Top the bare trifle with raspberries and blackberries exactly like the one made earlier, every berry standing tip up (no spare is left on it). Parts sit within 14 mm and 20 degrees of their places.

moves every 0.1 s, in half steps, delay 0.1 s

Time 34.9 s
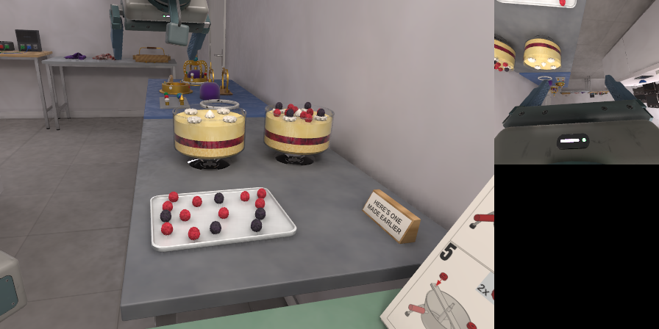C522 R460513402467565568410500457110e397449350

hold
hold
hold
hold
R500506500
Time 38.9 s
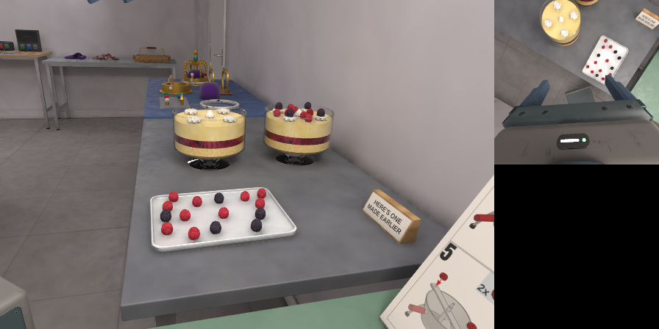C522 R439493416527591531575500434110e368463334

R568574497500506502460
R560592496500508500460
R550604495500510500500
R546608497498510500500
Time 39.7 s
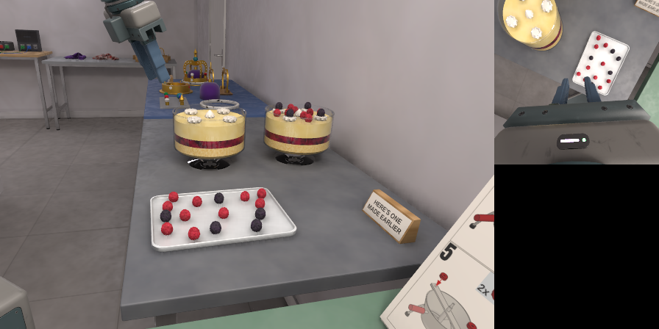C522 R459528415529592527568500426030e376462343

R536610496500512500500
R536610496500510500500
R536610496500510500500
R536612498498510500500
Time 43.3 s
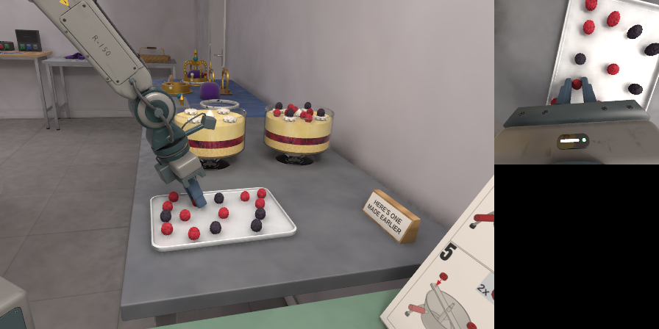C522 R477589414532592522556500417020e408470369

R505416530
R511406547500504500500
R516404563500508498500
R519408570502510498500
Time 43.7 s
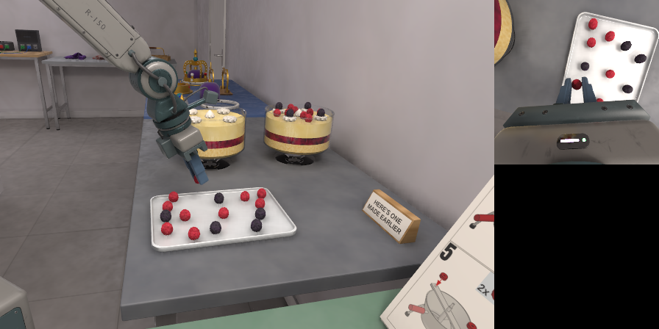C522 R478575419532592522555500417020e401467367

R520418582502510498500
R523426588502510498500
R524434596500510498500
R524442600500512496500
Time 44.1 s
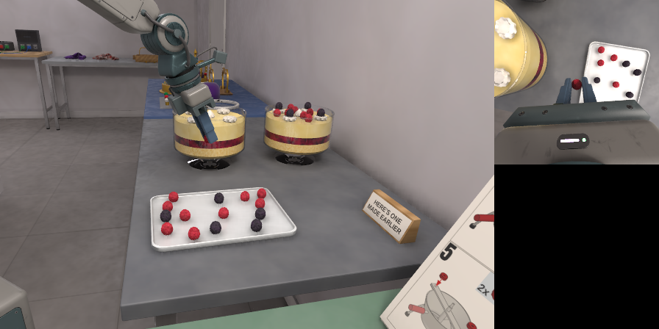C522 R482557435535591520549500413020e400468372

R524452604502512496500
R527460608502510498500
R527470610502510498500
R527480612502510498500
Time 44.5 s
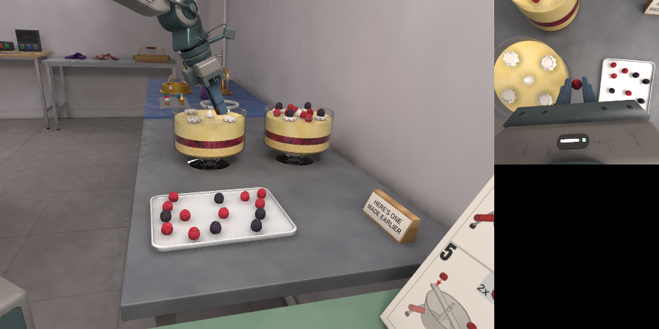C522 R487547455538591517542500409020e404474385

R525494610502508496500
R526504604502506496500
R523514586502504498500
R517518567
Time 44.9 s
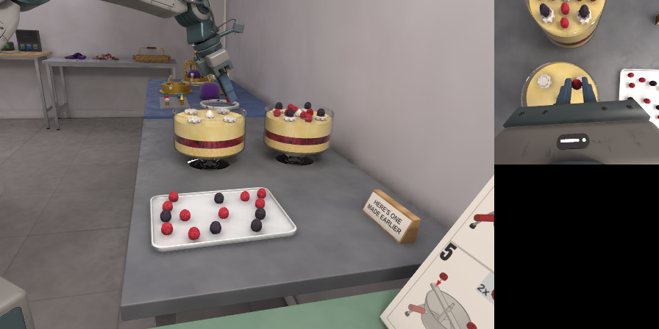C522 R492545477541590515536499407020e411487402

R510510537
hold
hold
hold
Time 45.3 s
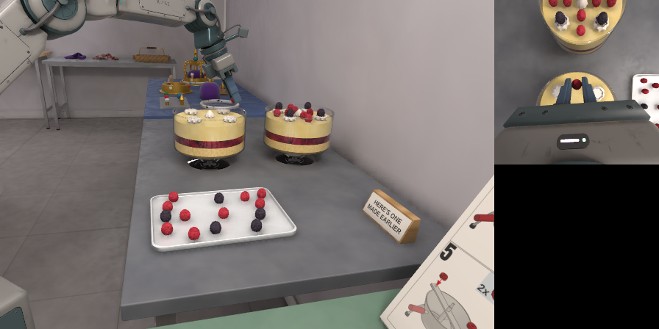C522 R494548486541590515535500406020e415496409

R500500500
R500504500
R500520498
R500536498
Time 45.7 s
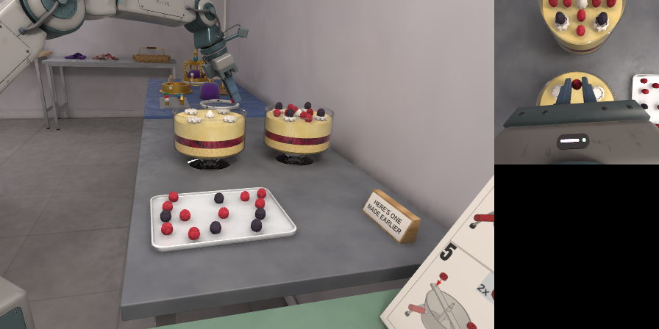C522 R494548486541590516535500406020e415496409

R500542498
R500536498
R500524498
R500514500500500500510
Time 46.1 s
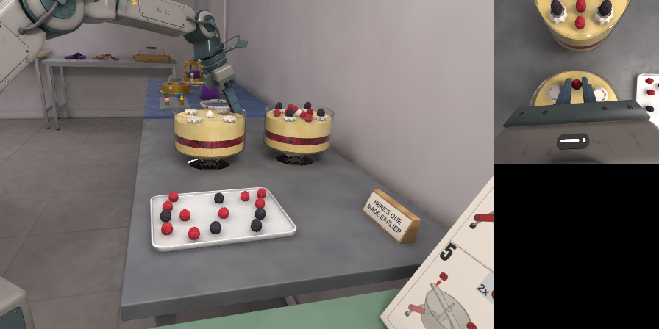C522 R494555486541590515535500406020e415496409

hold
R500502500
hold
hold
R500500500
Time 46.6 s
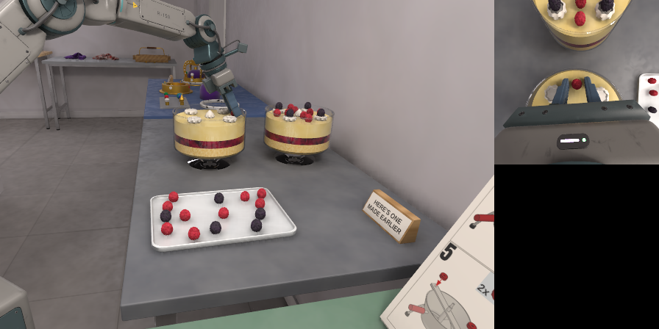C522 R494557486541590515535500406030e415496409

R500496500
R500474498
R503452488
R507448449500498500500
R511460410500496500500
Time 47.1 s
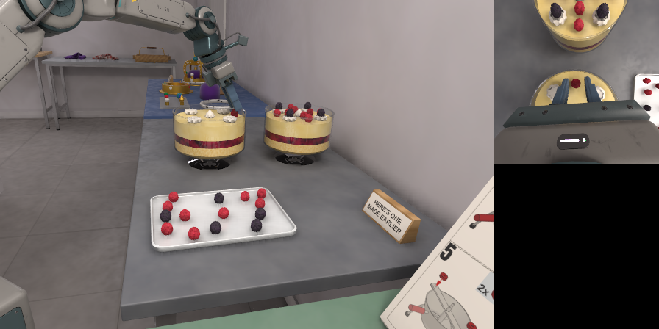C522 R494551484541590516535500407030e414495408

R515476384500490502500
R514492380498484502500
R514510382498482502500
R515524384498482502500
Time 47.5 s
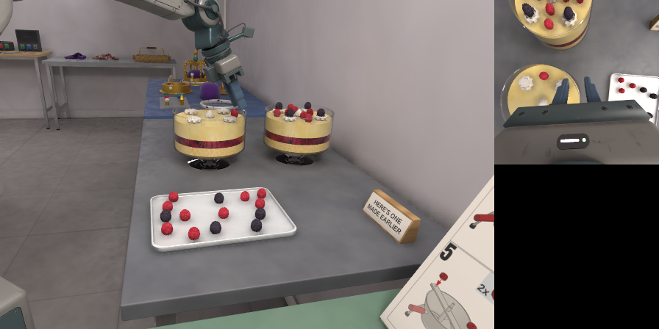C522 R497547462539590518543500410030e412482393

R513540388500482502500
R514554394500482502500
R510568402498482500500
R509578413498482500500
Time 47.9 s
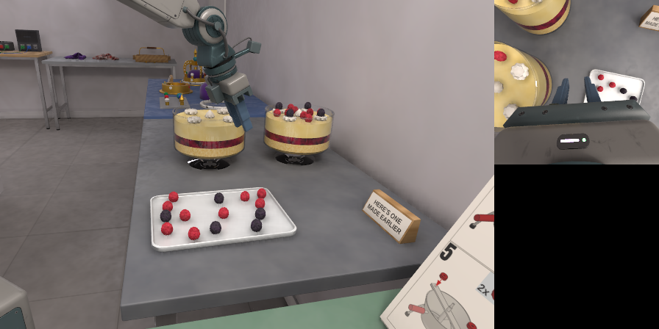C522 R500556440536590523554500416030e412474379

R509588427498482502500
R508588435498484502500
R507580451
R503564466500496500500
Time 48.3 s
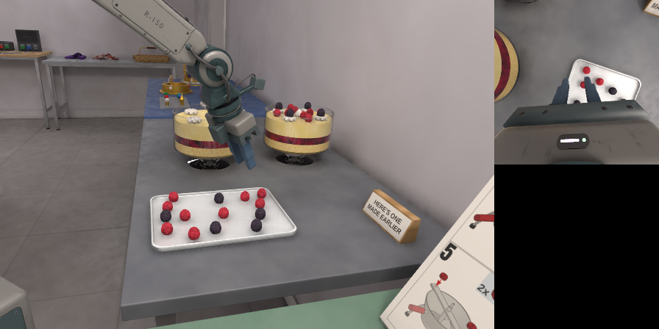C522 R502573426532591526564500423030e417474372

R500538482
hold
hold
hold
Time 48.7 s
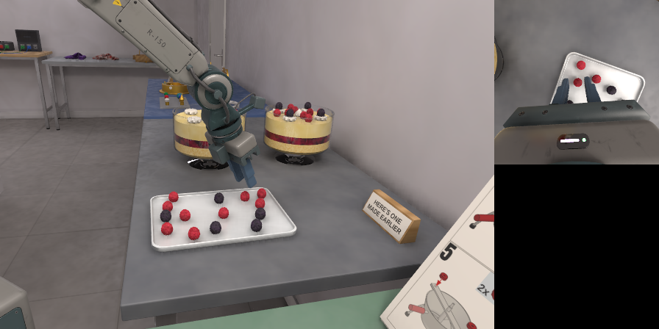C522 R502579422532591527564500423030e421476371

hold
hold
R502520500
R504538500
R504546500
